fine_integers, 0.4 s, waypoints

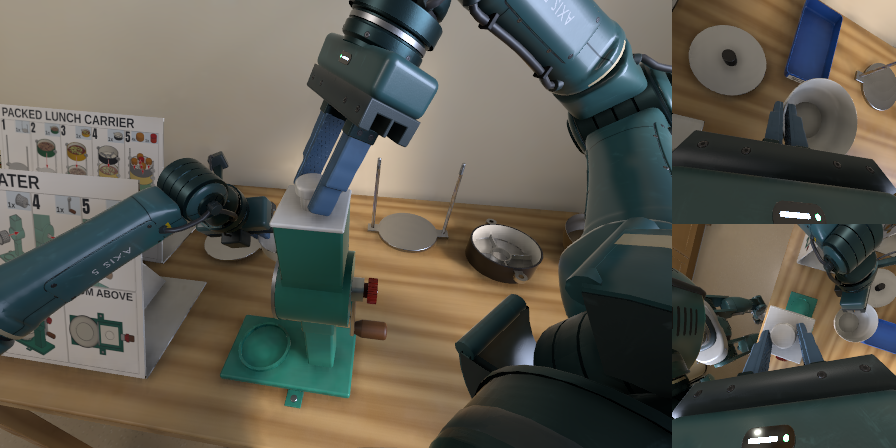R 300 -173 324, 11 45 -88, 97 -24 0, 35. L 522 -185 109, 37 -46 -81, -63 -76 14, 5. Base. Head -36 39. Camera 99 -51 471, 63 -46 -63, -59 -81 0
30007,-17315,32362,-22007,-17203,-5459,3539,52172,-18545,10872,25704,-8553,7373,531,0,0,0,-6299,6807

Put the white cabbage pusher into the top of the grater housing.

30020,-17267,32350,-22051,-17183,-5485,4613,52153,-18539,10958,25682,-8536,7377,0,-13,11,-1,-6290,6806
